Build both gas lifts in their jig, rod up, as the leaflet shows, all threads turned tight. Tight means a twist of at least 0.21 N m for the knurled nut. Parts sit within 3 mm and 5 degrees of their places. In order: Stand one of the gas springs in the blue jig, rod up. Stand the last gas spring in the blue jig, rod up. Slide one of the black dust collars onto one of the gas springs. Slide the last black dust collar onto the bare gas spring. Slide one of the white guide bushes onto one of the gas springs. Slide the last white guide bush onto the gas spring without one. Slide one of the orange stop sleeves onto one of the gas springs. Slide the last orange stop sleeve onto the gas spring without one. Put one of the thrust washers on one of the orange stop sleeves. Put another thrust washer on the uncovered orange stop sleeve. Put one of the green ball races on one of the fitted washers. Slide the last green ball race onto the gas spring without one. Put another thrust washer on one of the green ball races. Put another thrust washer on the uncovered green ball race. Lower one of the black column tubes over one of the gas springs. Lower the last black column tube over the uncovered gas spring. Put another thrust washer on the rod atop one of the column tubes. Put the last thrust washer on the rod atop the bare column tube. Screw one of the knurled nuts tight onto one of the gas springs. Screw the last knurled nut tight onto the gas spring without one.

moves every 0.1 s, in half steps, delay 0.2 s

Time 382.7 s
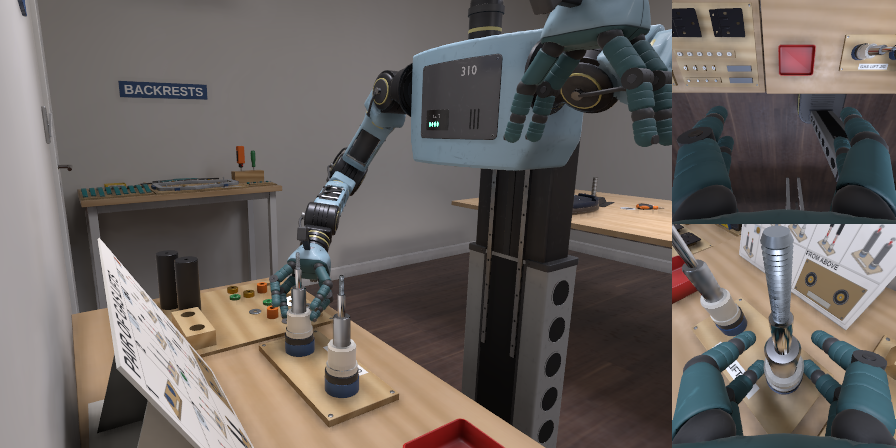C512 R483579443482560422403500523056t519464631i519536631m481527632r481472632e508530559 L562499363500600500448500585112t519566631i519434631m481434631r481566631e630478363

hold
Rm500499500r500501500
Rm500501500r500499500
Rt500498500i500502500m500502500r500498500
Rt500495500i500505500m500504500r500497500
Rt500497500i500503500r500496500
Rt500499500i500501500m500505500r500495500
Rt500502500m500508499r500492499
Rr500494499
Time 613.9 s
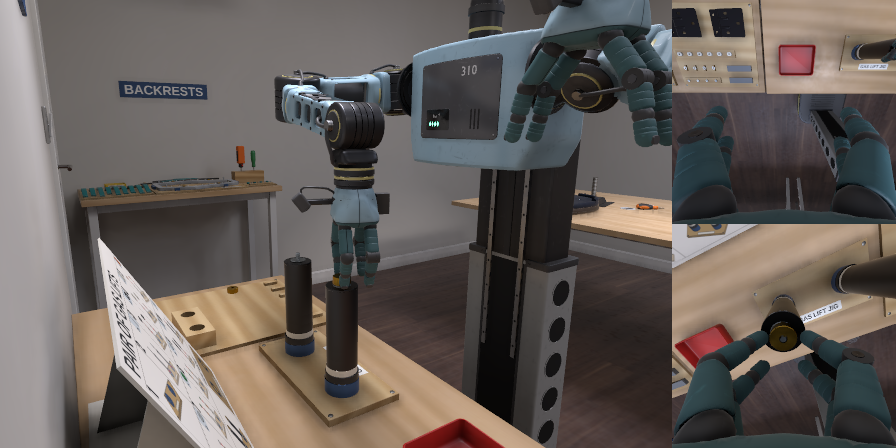C512 R508553413500600500484500599029t518478631i519523631m481522631r481477631e481484484 L562499362500600500448500585112t519566631i519434631m481434631r481566631e630478363

Rt500505500i500495500m500494500r500505500
R501500503t500499500i500500499m500494500r500505500
Rt500499500m500494500r500505500
Rm500494500r500505500
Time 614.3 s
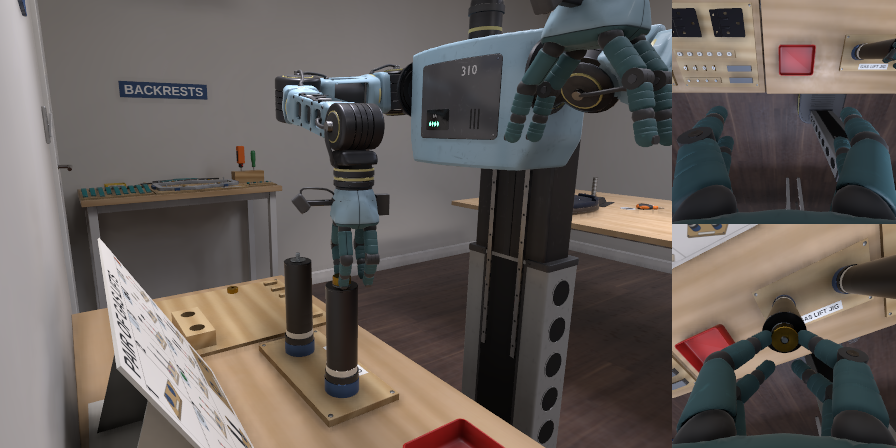C512 R507553413500600500484500599023t518482632i519521632m481515631r481483631e482484484 L562499362500600500448500585112t519566631i519434631m481434631r481566631e630478363

Rm500494500r500505500
Ri500501501m500494500r500505500
Rm500495500r500505500
Ri500501500r500505500
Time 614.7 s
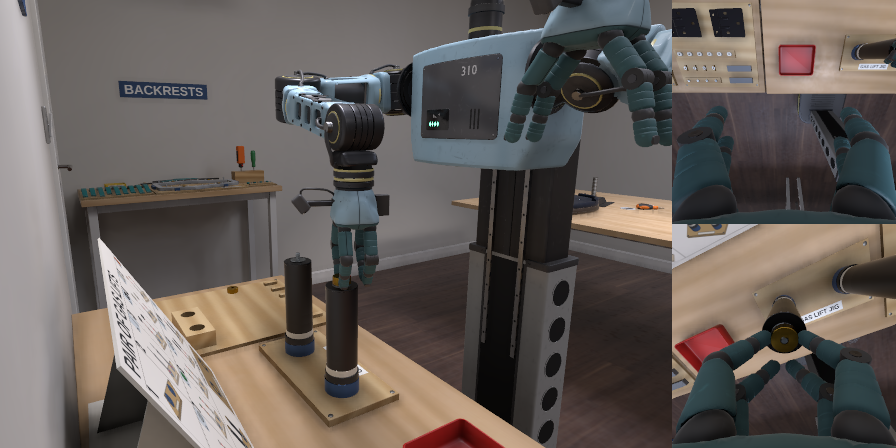C512 R507553413500600500484500599025t518480632i519521631m481509631r481488631e482484484 L562499362500600500448500585112t519566631i519434631m481434631r481566631e630478363

Rr500505500
Rt500508497i500488496m500489494r500510495
Rt500522491i500469486m500470480r500528482
R501498503500504500500t500532482i500455471m500458462r500540465
R501498498500528500500t500533479i500453466m500456457r500542460
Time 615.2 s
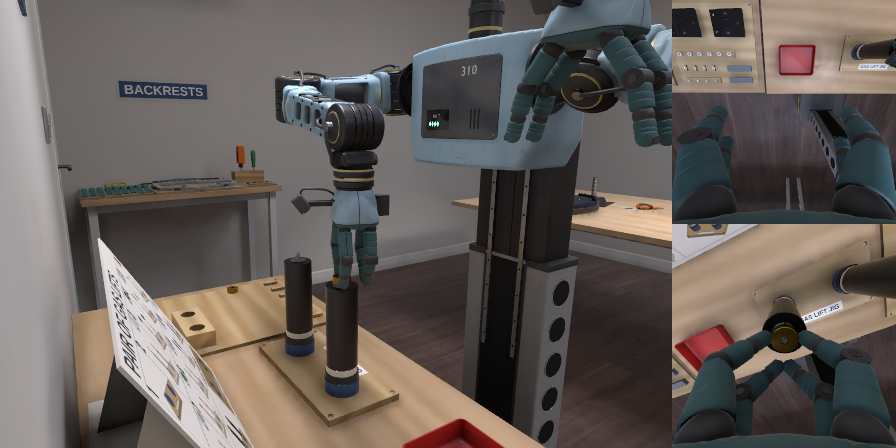C512 R507553413500600500484500599025t518481631i519522631m481506632r481492632e482484484 L562499362500600500448500585112t519566631i519434631m481434631r481566631e630478363

R503498495500552500500
R503498495500550500500t500532480i500453465
R504498498500534500500t500531481
hold
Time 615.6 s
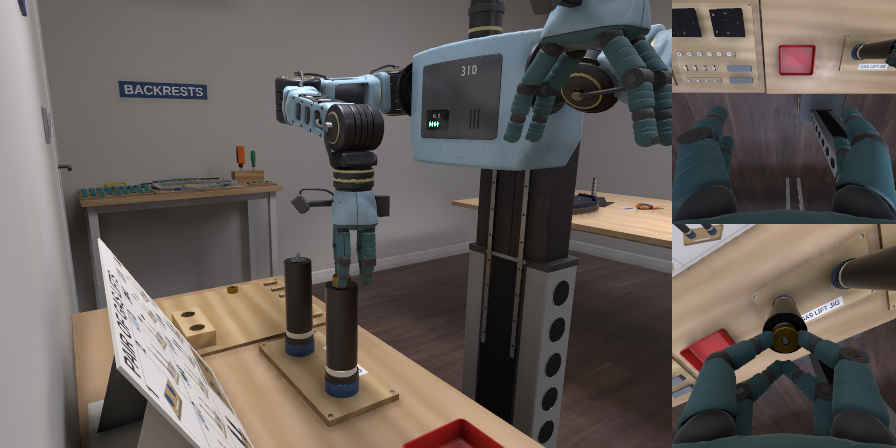C512 R507553413500600500495500600019t518484630i519519630m481503631r481494630e482484484 L562499362500600500448500585112t519566631i519434631m481434631r481566631e630478363

hold
hold
hold
R499498497497536501500
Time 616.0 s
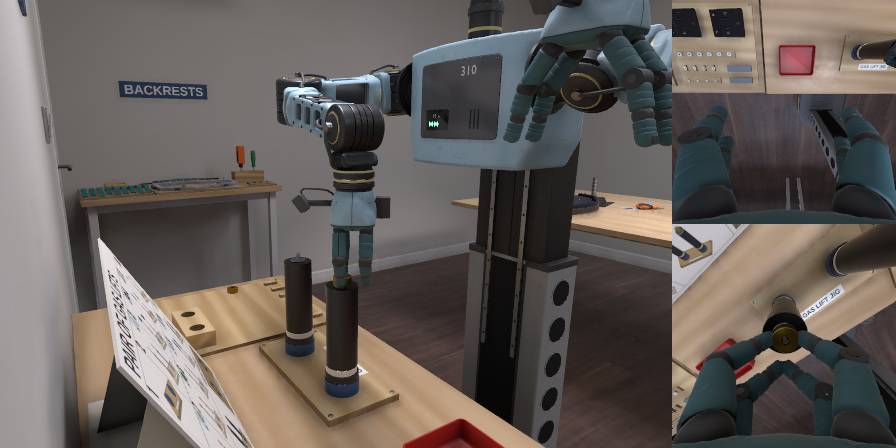C512 R508553412500600501510499600019t518484630i519519630m481503631r481494630e483485483 L562499362500600500448500585112t519566631i519434631m481434631r481566631e630478363

R494498490499574502500
R491498488499604502500e509500489
R489498487500610500500e510500487
R493498491498582499500
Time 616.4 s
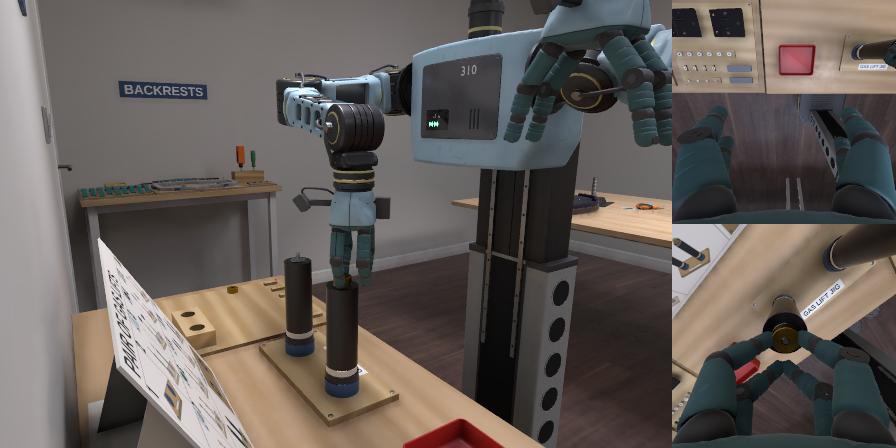C512 R507553411500600500524500597019t518484630i519519630m481503631r481494630e483485483 L562499362500600500448500585112t519566631i519434631m481434631r481566631e630478363

hold
R500498500499520502500
R501498503499506502500
hold
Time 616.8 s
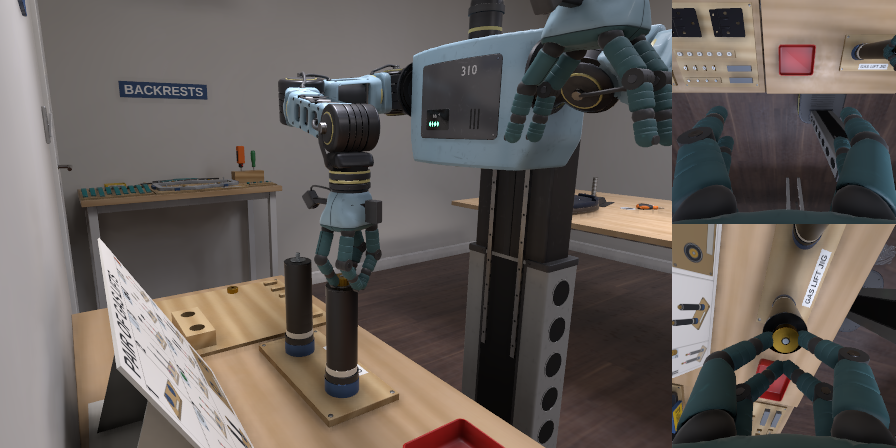C512 R506553409501600500565499576019t518484630i519519630m481503631r481494630e484485482 L562499362500600500448500585112t519566631i519434631m481434631r481566631e630478363

hold
R496498500500536500500
R490498497500574500500
R486498496500604500500
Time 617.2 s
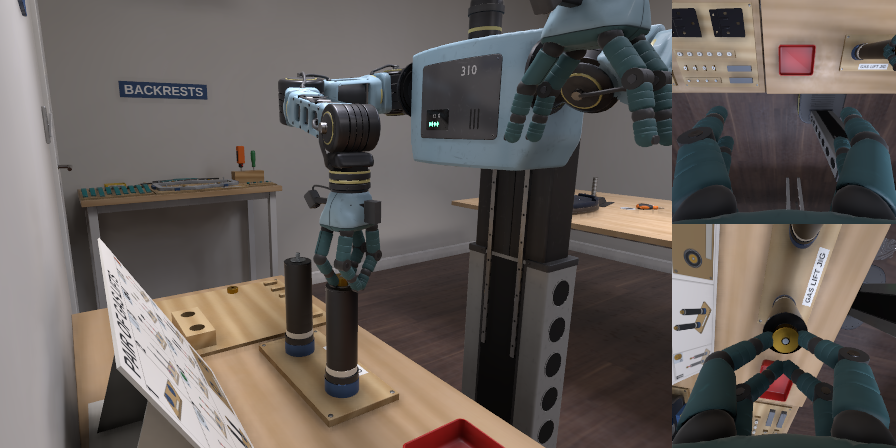C512 R506553409500600500569500573019t518484630i519519630m481503631r481494630e484485482 L562499362500600500448500585112t519566631i519434631m481434631r481566631e630478363

R486498496499610502500e503498495
R489498498499584502500e502498497
hold
hold
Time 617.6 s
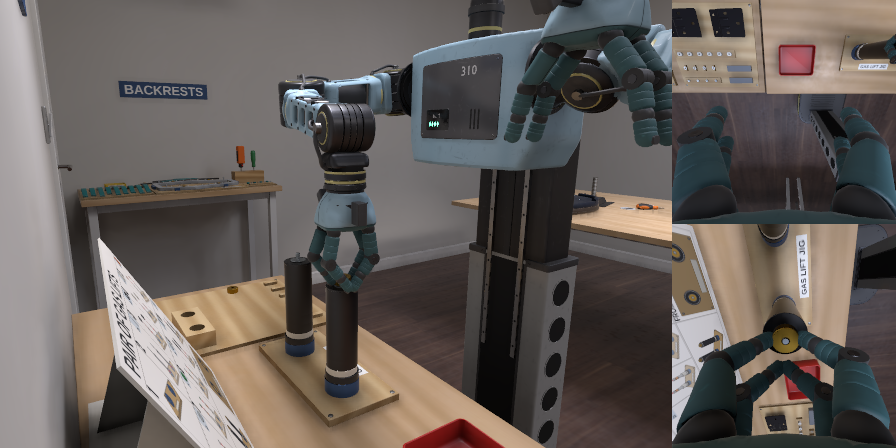C512 R505553408501600500591499542019t518484630i519519630m481503631r481494630e484486481 L562499362500600500448500585112t519566631i519434631m481434631r481566631e630478363

hold
hold
R501498503
R498498503500518500500t501531482i499453464
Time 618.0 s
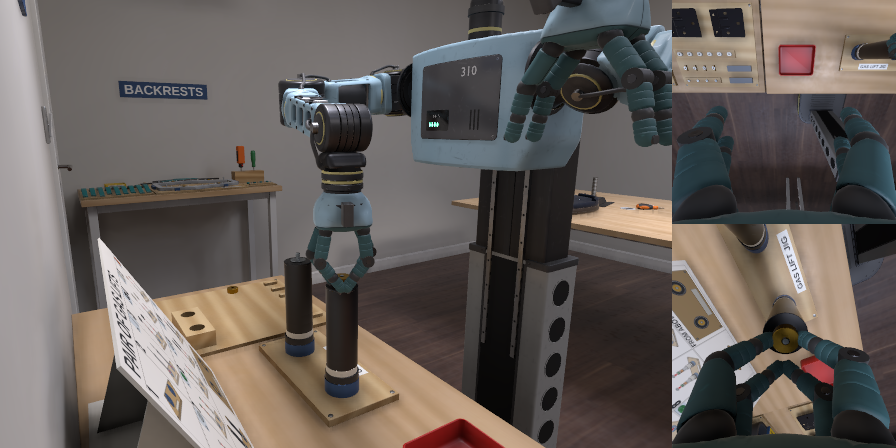C512 R503553408500600500599500515019t518484630i519519630m481503631r481494630e484486481 L562499362500600500448500585112t519566631i519434631m481434631r481566631e630478363

R494498503500548500500
R491498504500576500500
R487498506500592500500
R489498507499582502500
R494498506499556502500
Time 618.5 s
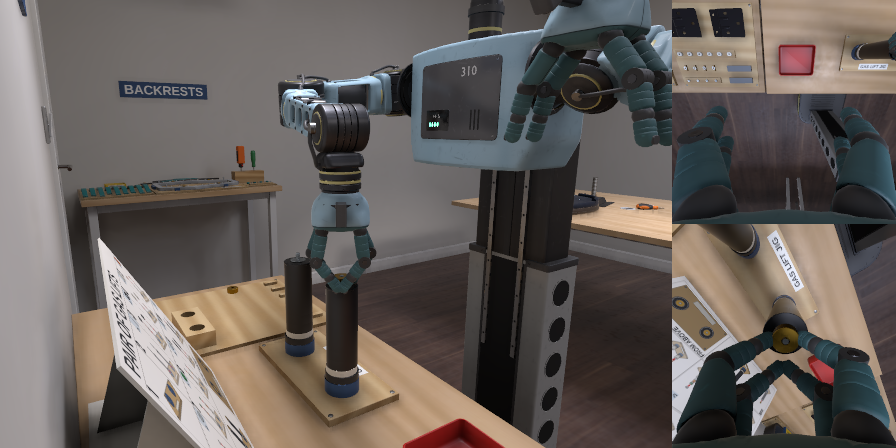C512 R503553408500600500600500502019t518484630i519519630m481503631r481494630e484486482 L562499362500600500448500585112t519566631i519434631m481434631r481566631e630478363

Re500494500
hold
hold
hold
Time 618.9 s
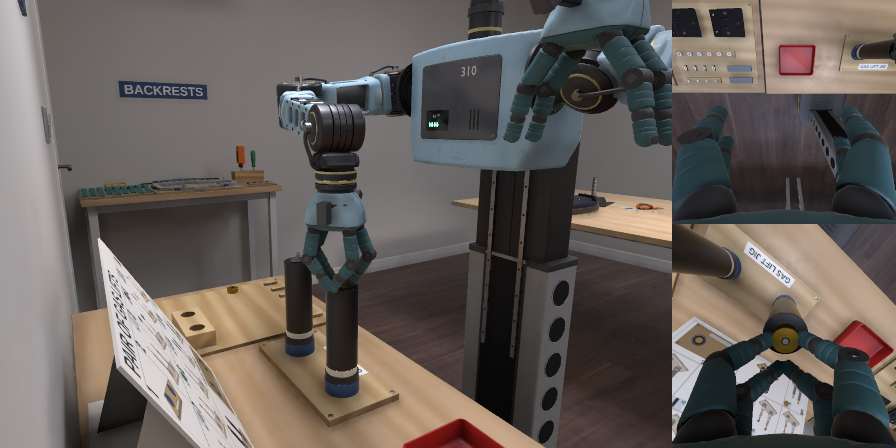C512 R501553409500600500592500461019t518484630i519519630m481503631r481494630e483487483 L562499362500600500448500585112t519566631i519434631m481434631r481566631e630478363

R497498505500536500500
R493498508500566500500i499453464
R493498508500566500500i499453463
Ri499453463
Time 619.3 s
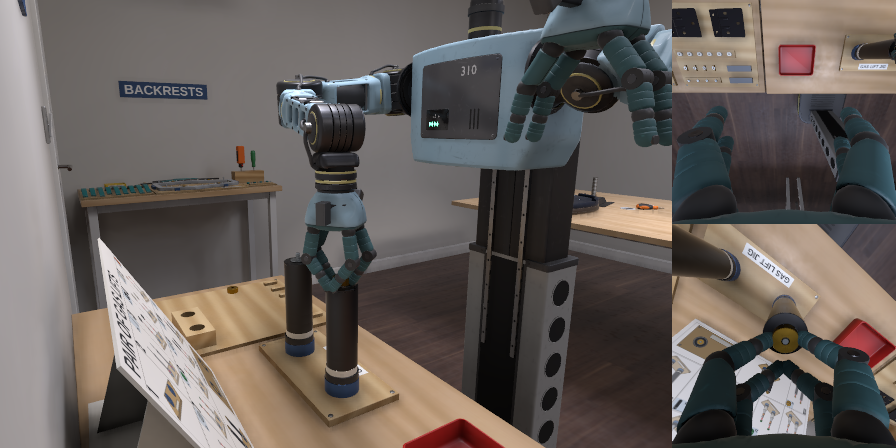C512 R501553409500600500592500460019t518484630i519519630m481503631r481494630e483486483 L562499362500600500448500585112t519566631i519434631m481434631r481566631e630478363

Ri499453463
R501498503i499453463
Ri498453463
Rt502531482i498453463
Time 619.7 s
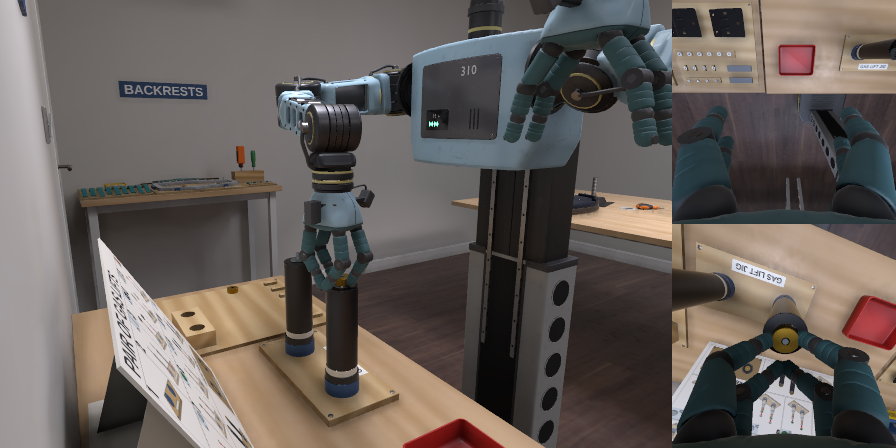C512 R500553409500600500576500435019t517484630i519519630m481503631r481494630e482487484 L562499363500600500448500585112t519566631i519434631m481434631r481566631e630478363

R501498503500512500500i498453463
R500498504500526500500i498453463
R499498506500532500500i498453463
R499498506500526500500i498453463
Ri498453463
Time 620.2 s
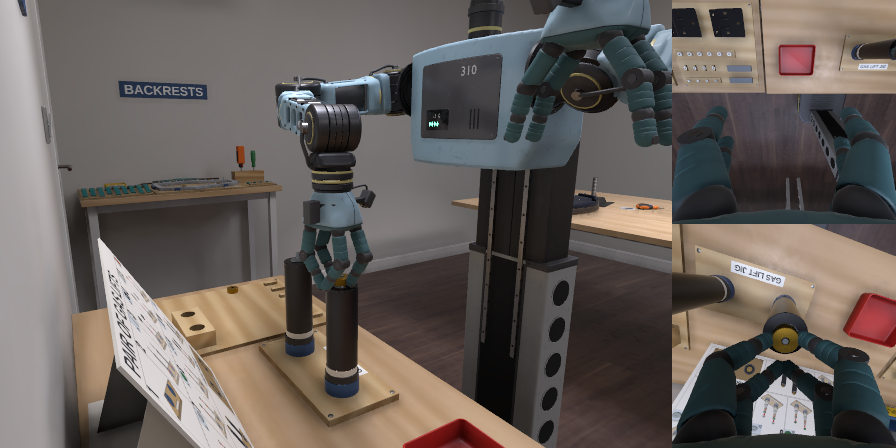C512 R500553410500600500574500433019t518484630i519519630m481503631r481494630e482487484 L562499362500600500448500585112t519566631i519434631m481434631r481566631e630478363

Ri498453463
Ri498453463
Ri498453463
Rt501524488i498461476m500464471r500535473
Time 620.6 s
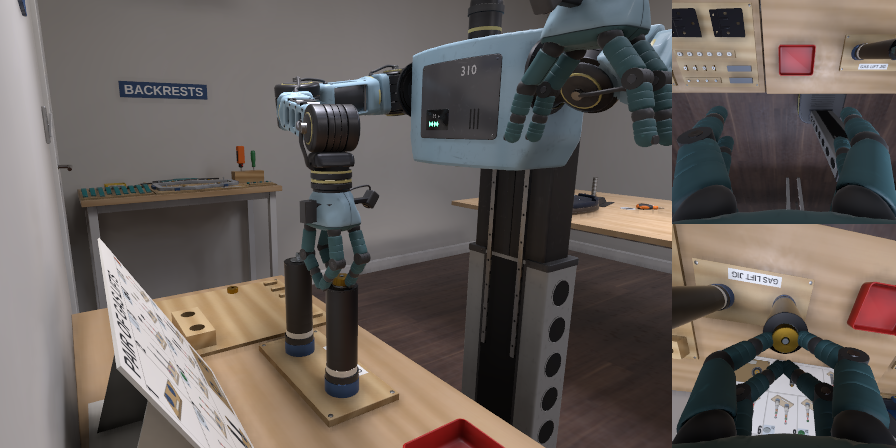C512 R499553410500600500566500425019t518484630i519519630m481503631r481494630e482487484 L562499362500600500448500585112t519566631i519434631m481434631r481566631e630478363

Rt500509497i499485495m500486493r500514493
Rt500499500i500501500m500501500r500499500
Rt500497500i500503500m500503500r500497500
Rt501496500i500505500m500505500r500495500
Rt501483500i500517500m500525500r500477500
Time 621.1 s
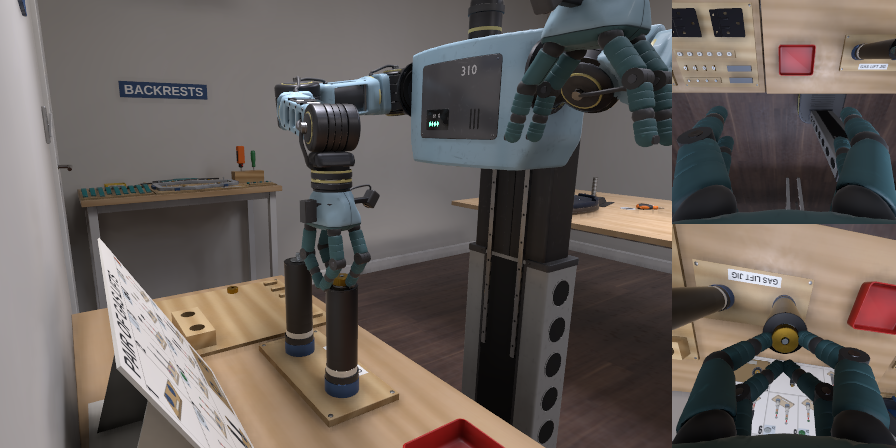C512 R499553410500600500565500424021t517483630i519520631m481505631r481493631e482487484 L562499362500600500448500585112t519566631i519434631m481434631r481566631e630478363

Rt501477500i500520500m500528500r500474500
Rt501486500i500513500m500524499
Rt500497500i500502500
Rr500495500
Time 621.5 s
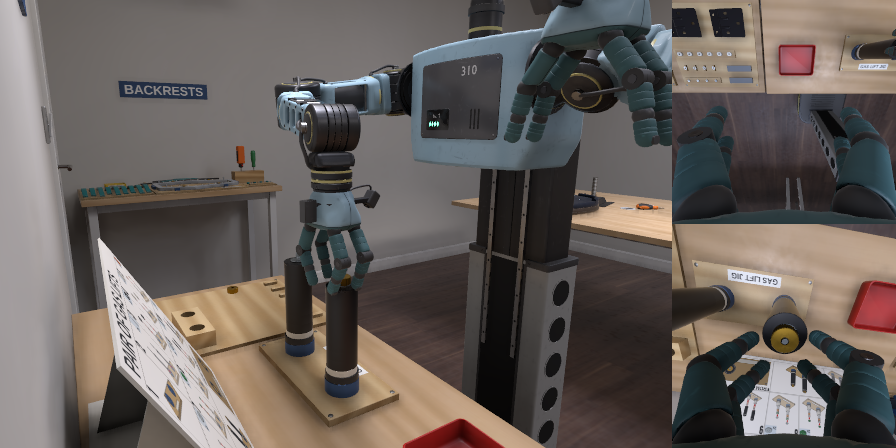C512 R499553410500600500565500424057t518463631i519536631m481527632r481472631e482487484 L562499362500600500448500585112t519566631i519434631m481434631r481566631e630478363

R501494503m500502500
R499474506500498500500
R493452517500496500500e487474513
R473448547500488500500e468470542
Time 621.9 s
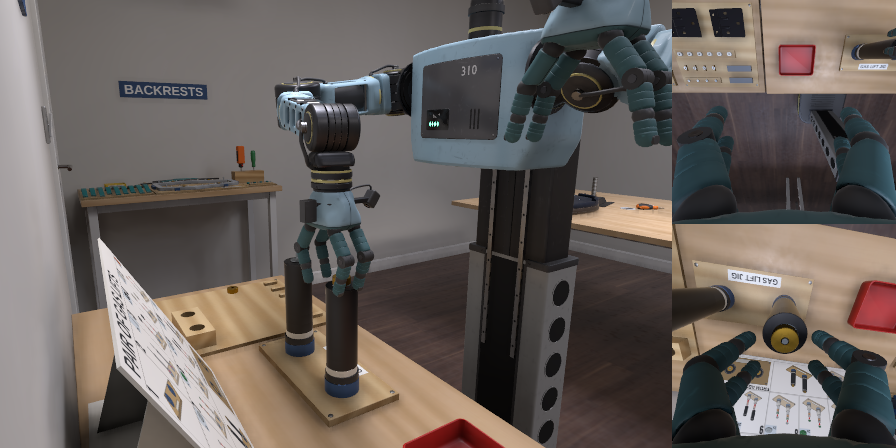C512 R499553410500600500565500424056t518464631i519536631m481536631r481465631e482487484 L562499362500600500448500585112t519566631i519434631m481434631r481566631e630478363

R452460578500478500500e453472572
R436478604500472500500e446482596
R429490616500468500500e447486613
R426496621502466501500
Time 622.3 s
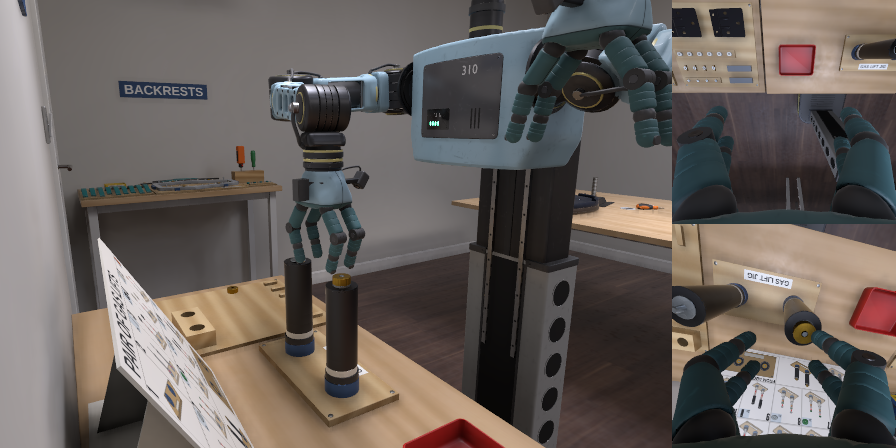C512 R495546417500600500570500429056t518464631i519536631m481536631r481465631e478483490 L562499362500600500448500585112t519566631i519434631m481434631r481566631e630478363

R428500622503466499500
R428504622503464499500
R428508622503466499500
R428518622502466501500
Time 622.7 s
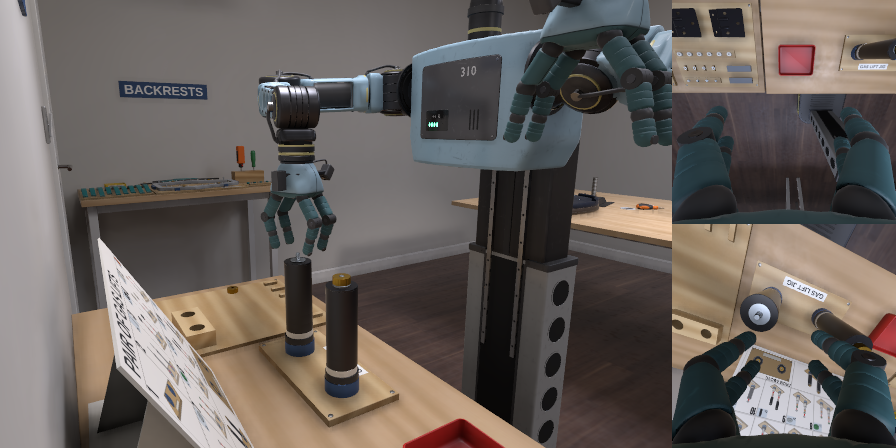C512 R483545435500600499582500443056t518464631i519536631m481536631r481465631e470481508 L562499363500600500448500585112t519566631i519434631m481434631r481566631e630478363

R429530621500466500500e501502617
R431546617500468500500
R434556612502468501500
R438566610502470501500
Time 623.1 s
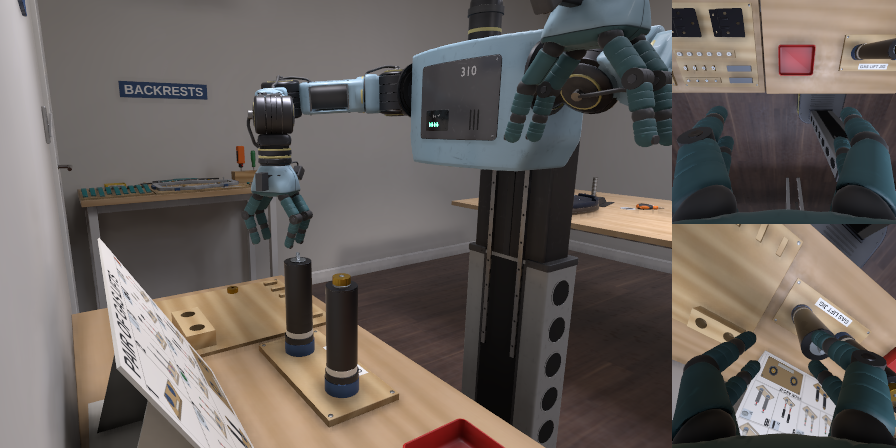C512 R473548452500600499590500457056t518464631i519536631m481536631r481465631e468482528 L562499362500600500448500585112t519566631i519434631m481434631r481566631e630478363

R439570608502470501500
R439572608502472501500
R439572608502472501500
R437572607502472501500e523510555
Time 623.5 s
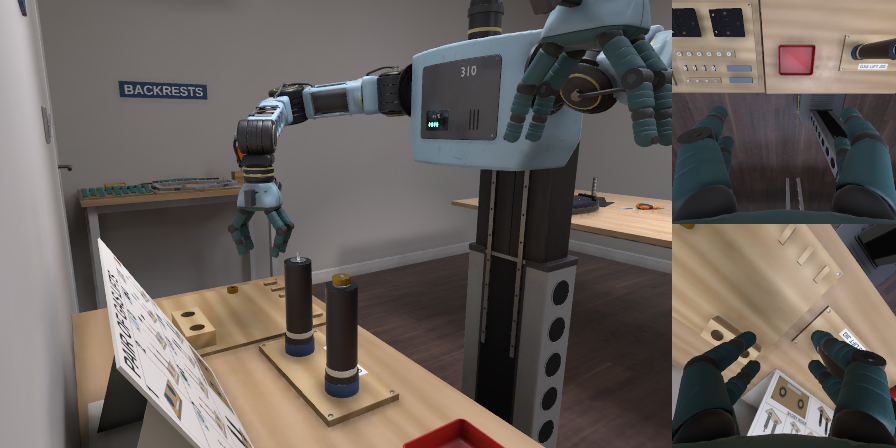C512 R463557469500600499596500473056t518464631i519536631m481536631r481465631e471484544 L562499363500600500448500585112t519566631i519434631m481434631r481566631e630478363

R438572605500470500500e523508551
R438572605500470500500e521506543
R439572608500470500500
R439572608501470503500
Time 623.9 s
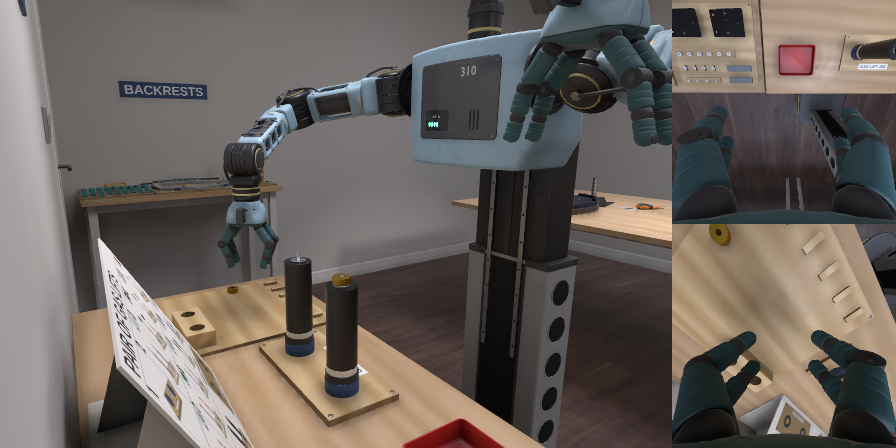C512 R451570488501600500600499491056t518464631i519536631m481536631r481465631e475486554 L562499363500600500448500585112t519566631i519434631m481434631r481566631e630478363

R439572608501470503500
R440572606501472503500
R442570603501472503500
R453566584501478503500
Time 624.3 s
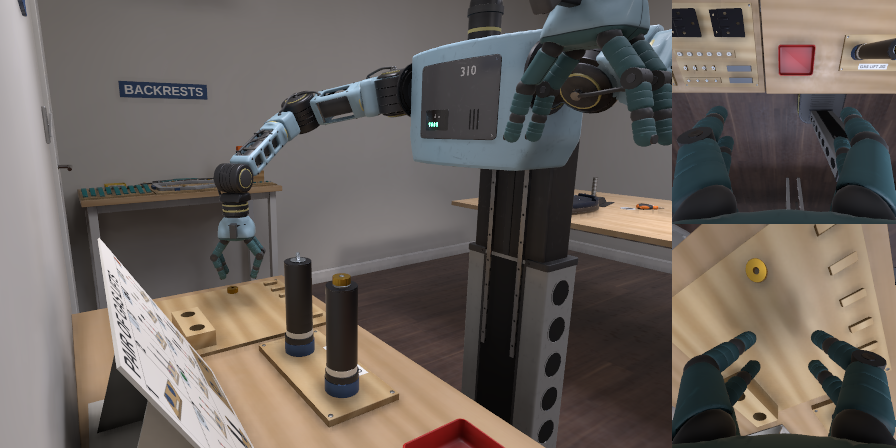C512 R442582505501600500600499507056t518464631i519536631m481536631r481465631e478488559 L562499363500600500448500585112t519566631i519434631m481434631r481566631e630478363

R467560560499484502500
R482542534
hold
R499506506501498503500
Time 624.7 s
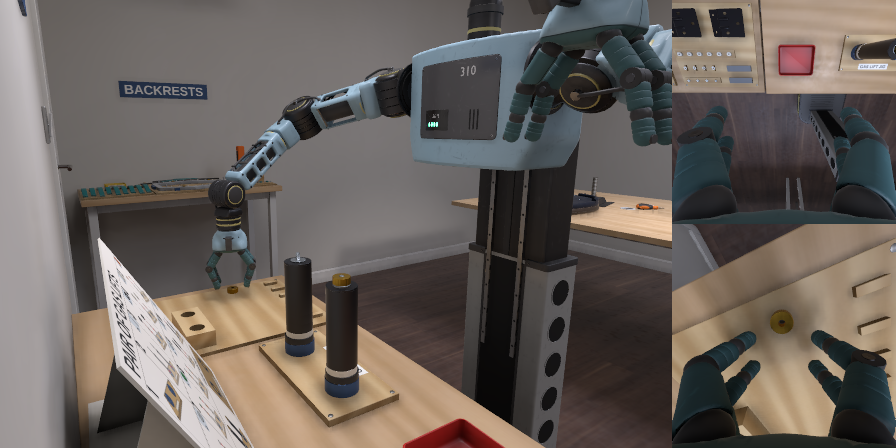C512 R435592517501600500598499518056t518464631i519536631m481536631r481465631e479491560 L562499363500600500448500585112t519566631i519434631m481434631r481566631e630478363

hold
hold
R502498501500500500500
hold
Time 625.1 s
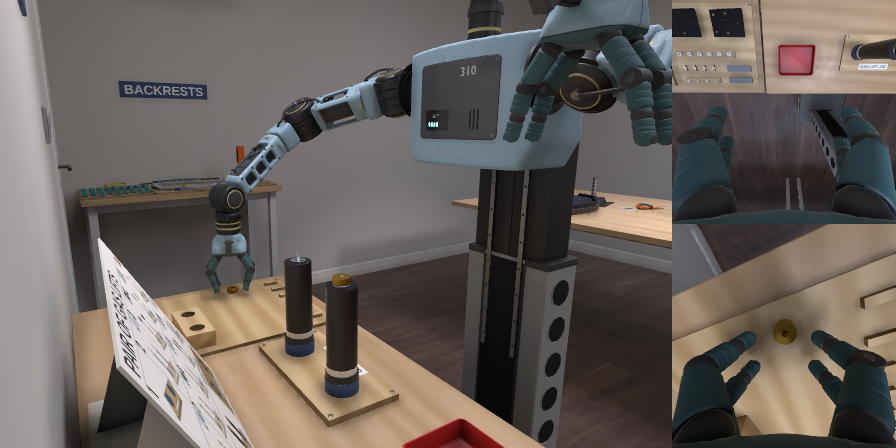C512 R433595519500600500598500520056t518464631i519536631m481536631r481465631e479493559 L562499363500600500448500585112t519566631i519434631m481434631r481566631e630478363

hold
hold
hold
R501500498
R502500497
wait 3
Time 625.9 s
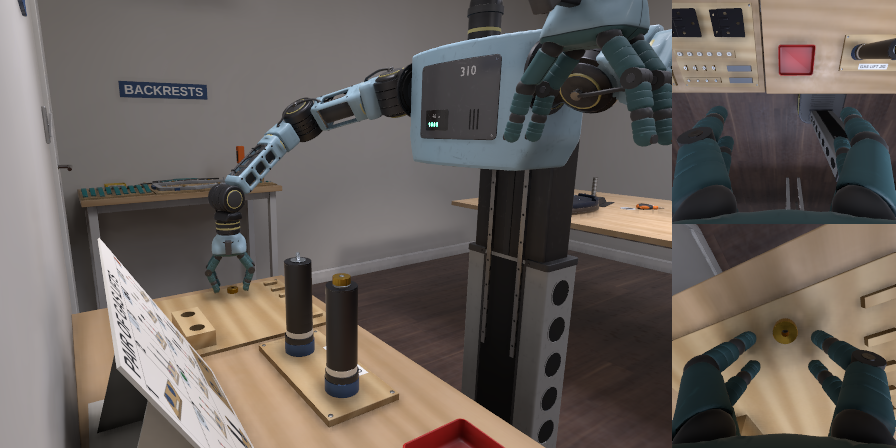C512 R433595518500600500598500520056t518464631i519536631m481536631r481465631e479493559 L562499363500600500448500585112t519566631i519434631m481434631r481566631e630478363

hold
R503508502t500505500i500495500m500495500r500505500
R503516502
R503520502t500505500i500495500m500495500r500505500
R503518502t500505500i500495500m500495500r500505500
Rt500505500i500495500m500495500r500505500
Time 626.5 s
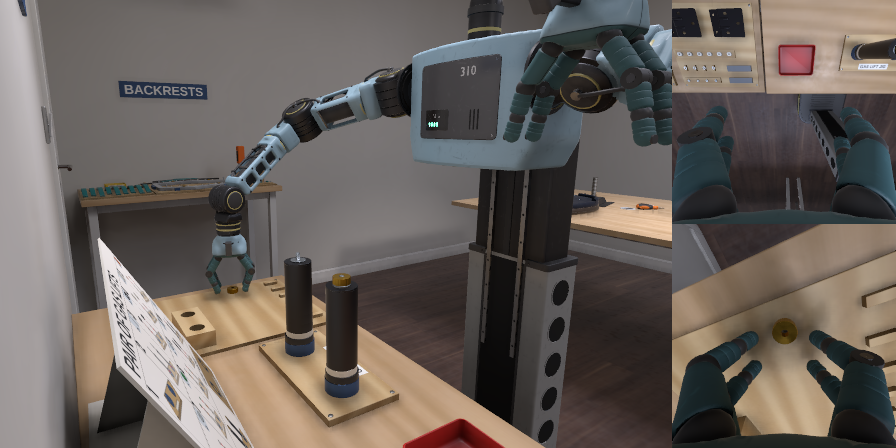C512 R434595518500600500598500520051t518466631i519534631m481534631r481466631e479493558 L562499363500600500448500585112t519566631i519434631m481434631r481566631e630478363

Rt500505500i500495500m500495500r500505500
Rt500505500i500495500m500495500r500506500
Rt500505500i500495500m500495500r500506500
Rt500505500i500495500m500495500r500506500
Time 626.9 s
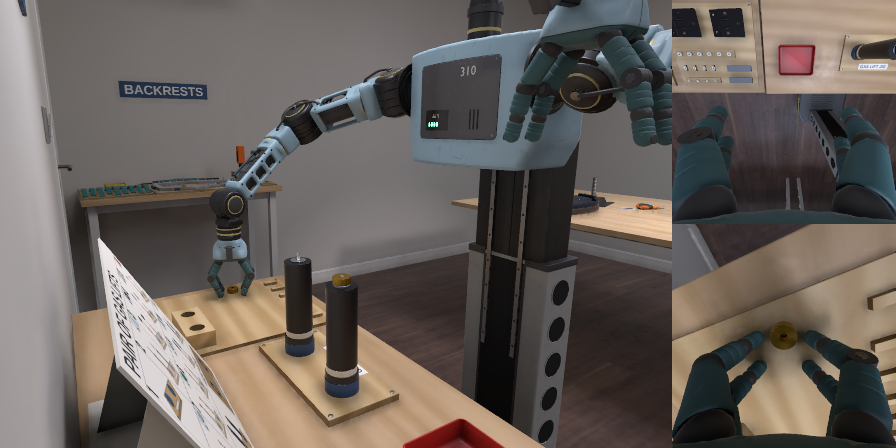C512 R434598518500600500598500520040t518472631i519528631m481528631r481472631e478494558 L562499363500600500448500585112t519566631i519434631m481434631r481566631e630478363

Rt500505500i500495500m500495500r500506500
Rt500504500i500495500m500495500r500506500
Rt500505500i500495500m500495500r500506500
Rt501500500i500499500m500495500r500506500
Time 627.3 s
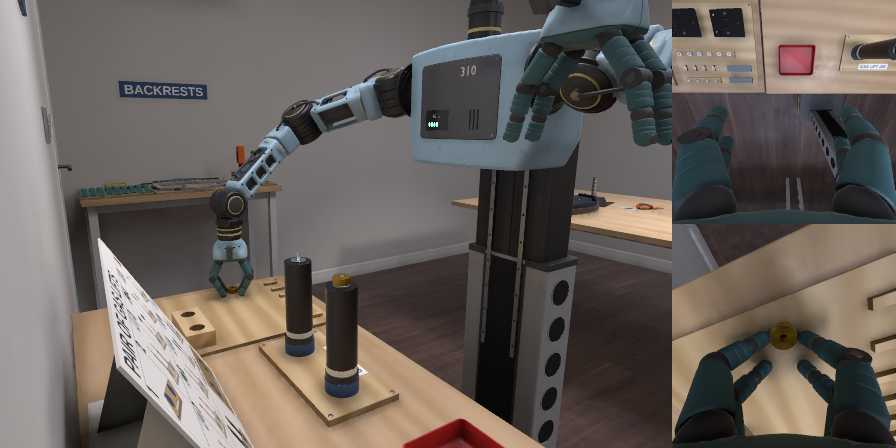C512 R434598519500600500598500520027t518479631i519522631m481522631r481479631e478494558 L562499363500600500448500585112t519566631i519434631m481434631r481566631e630478363

Rm500495500r500506500
Rt500499500m500495500r500506500
Rm500495500r500506500
Rm500495500r500506500
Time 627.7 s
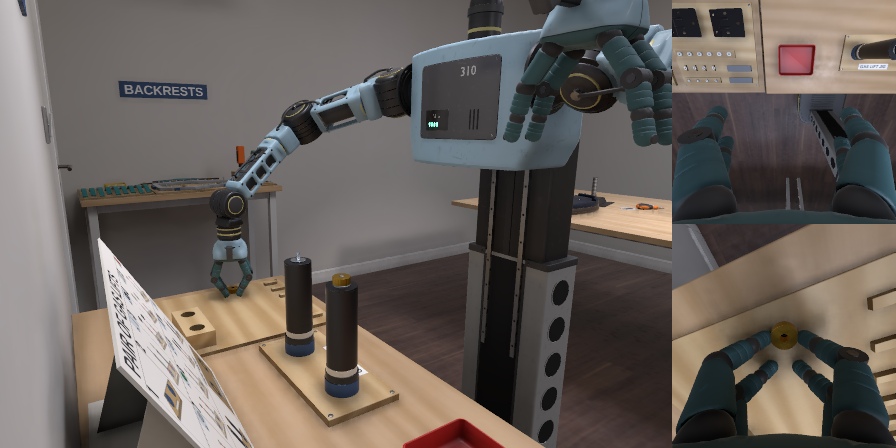C512 R434598519500600500598500520025t519480631i519521632m481516631r481486631e478494558 L562499363500600500448500585112t519566631i519434631m481434631r481566631e630478363

Rm500495500r500506500
Rm500495500
Rm500495500
Rm500495500
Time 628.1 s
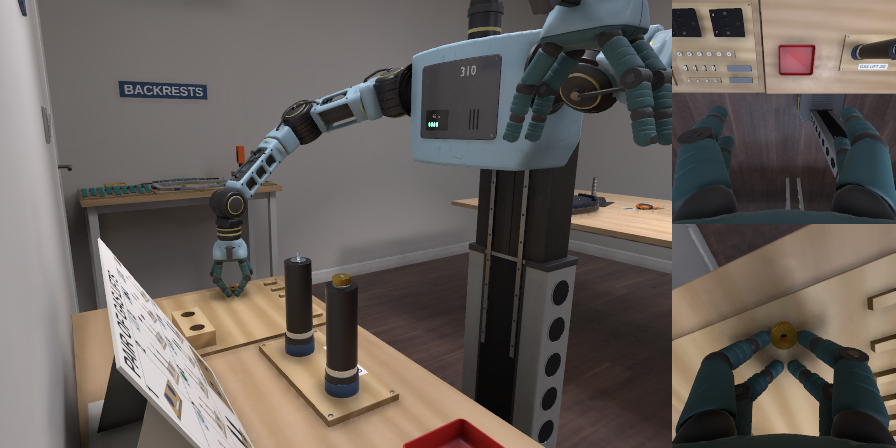C512 R434598519500600500598500520025t518480631i519521631m481511631r481493631e478494558 L562499363500600500448500585112t519566631i519434631m481434631r481566631e630478363

Rt500509497i500487496m500489494r500512494
Rt500516494i500476490m500478487r500523486
Rt500521490i500468483m500471480r500531478
Rt500520491i500469484m500472481r500530479
